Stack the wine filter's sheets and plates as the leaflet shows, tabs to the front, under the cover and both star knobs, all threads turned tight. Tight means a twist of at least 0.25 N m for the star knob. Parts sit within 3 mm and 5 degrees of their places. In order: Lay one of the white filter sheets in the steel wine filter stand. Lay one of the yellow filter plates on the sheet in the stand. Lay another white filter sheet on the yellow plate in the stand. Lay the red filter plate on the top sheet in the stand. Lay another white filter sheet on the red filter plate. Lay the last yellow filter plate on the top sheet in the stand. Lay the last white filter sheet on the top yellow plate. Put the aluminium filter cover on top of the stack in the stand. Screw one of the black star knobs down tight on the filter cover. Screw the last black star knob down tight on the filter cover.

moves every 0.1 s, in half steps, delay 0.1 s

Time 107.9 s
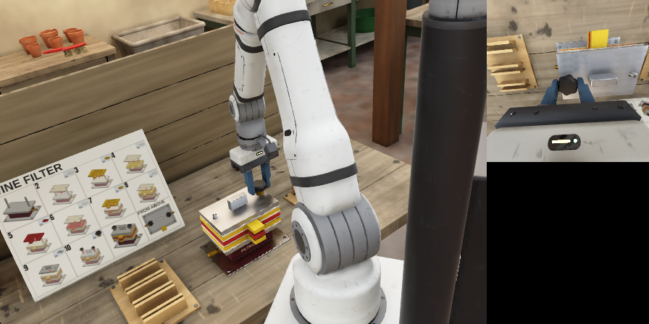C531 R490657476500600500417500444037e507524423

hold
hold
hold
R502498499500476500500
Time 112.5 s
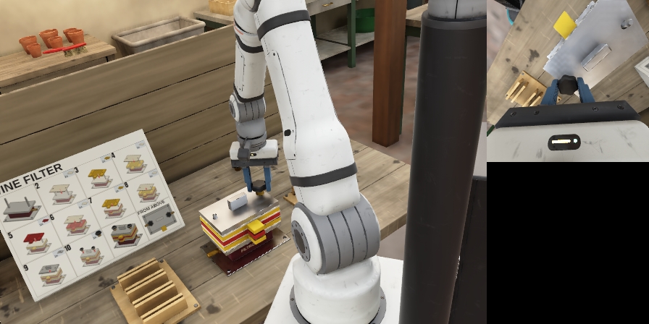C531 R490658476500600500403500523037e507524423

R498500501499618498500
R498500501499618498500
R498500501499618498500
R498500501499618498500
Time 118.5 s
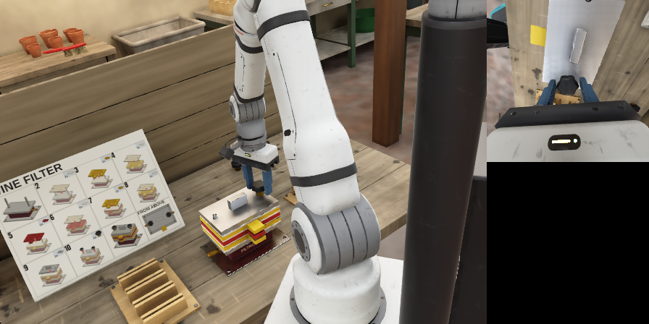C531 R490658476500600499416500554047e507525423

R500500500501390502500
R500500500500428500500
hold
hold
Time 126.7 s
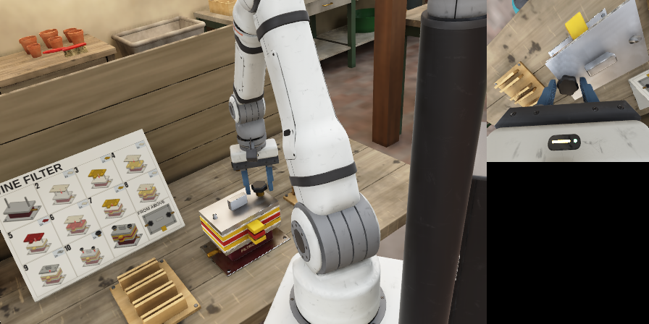C531 R490658475500600500400500492047e507525423

R500500500500500500482
hold
hold
hold
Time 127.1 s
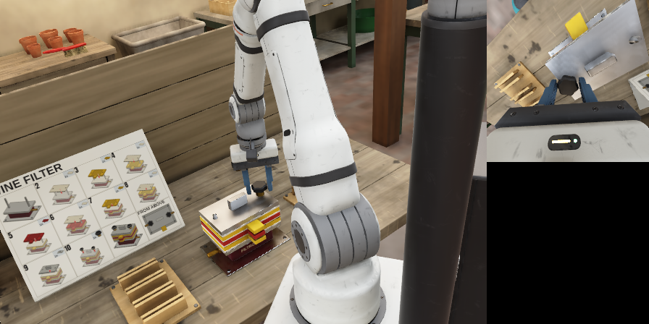C531 R490658475500600500400500492039e507525423

hold
hold
R500500500500524500500
R500500500500568500500
R500500500500604500500
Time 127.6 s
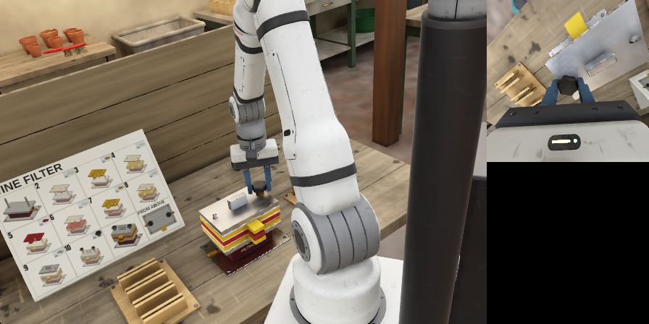C531 R490658475500600500400500497037e507525423

R500500500500618500500
R500500500500618500500
R500500500499618498500
R500500500499618498500
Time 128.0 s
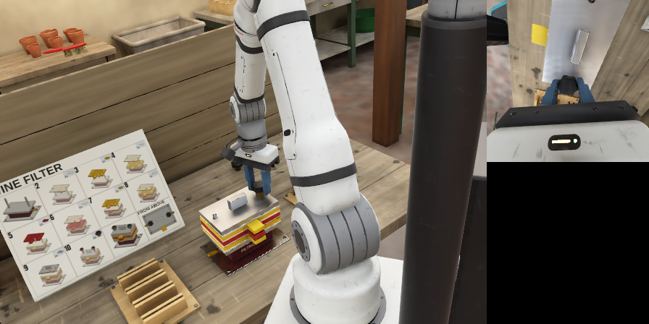C531 R490658475500600500426500567037e507525423

R500500500499618498500
R500500500499618498500
R500500500499618498500
R500500500498618496500
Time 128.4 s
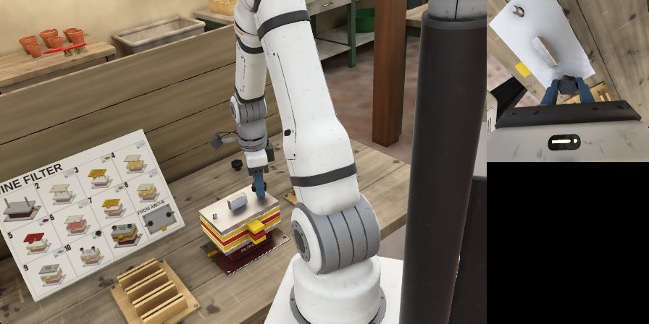C531 R490658475499600500499500600037e507525423

R500500500498618496500
R500500500499618498500
R500500500499618498500
R500500500499618498500
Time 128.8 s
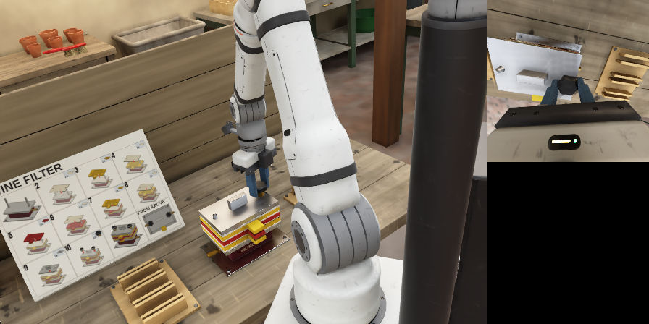C531 R490658475500600500573500569037e507525423

R500500500499618498500
R500500500499618498500
R500500500499618498500
R500500500499618498500
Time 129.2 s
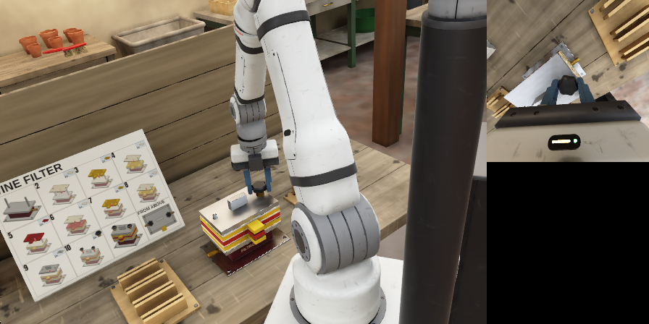C531 R490658475500600501600501494037e507525423

R500500500497620499500
R500500500497620499500
R500500500497618499500
R500500500497618499500
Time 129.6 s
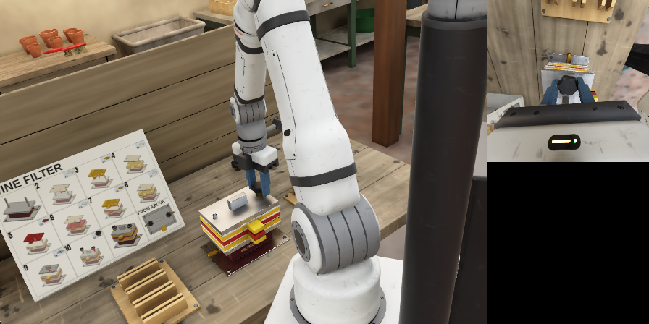C531 R490658475500600501563501422037e507525423

R500500500497618499500
R500500500497618499500
R500500500497618499500
R500500500497618499500
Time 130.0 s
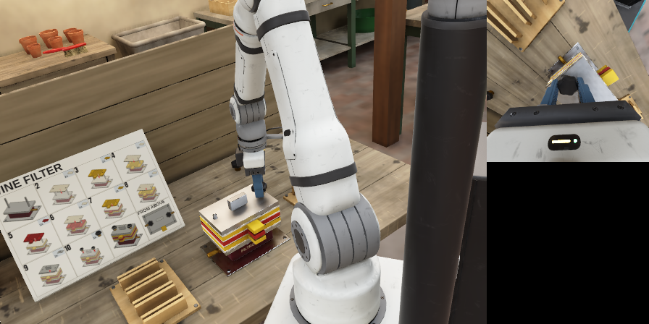C531 R490659475500600501486501401037e507525423

R500500500497618499500
R500500500497594499500
R500500500497550499500
R500500500498516501500
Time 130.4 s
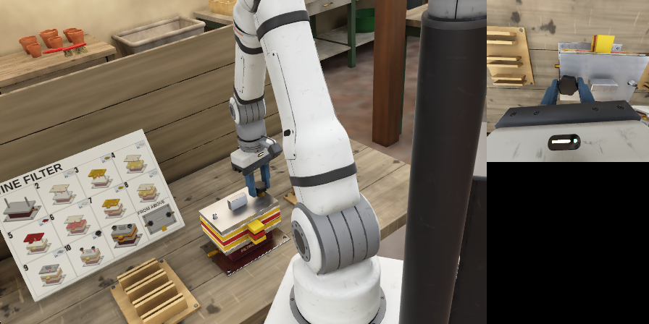C531 R490659475500600501421501439037e507525423

hold
hold
R500500500498500501510
hold
hold
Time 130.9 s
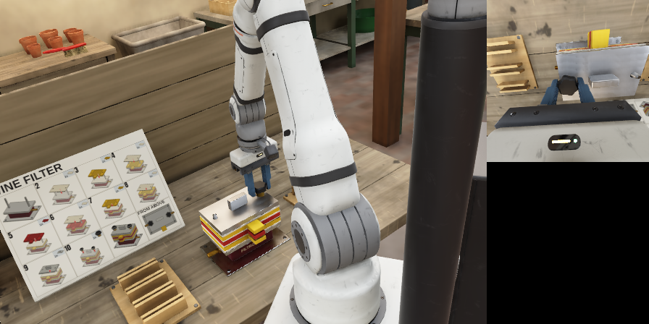C531 R490659475500600501417500445037e507525423

hold
R500500500498492501500
R500500500500454500500
R500500500500412500500
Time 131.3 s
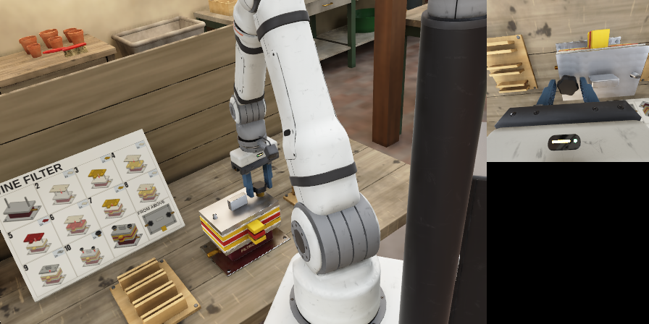C531 R490659476500600500418500443047e507525424

R501500497500388500500
R499500498498384501500
R500500500498384501500
R500500500500384500500
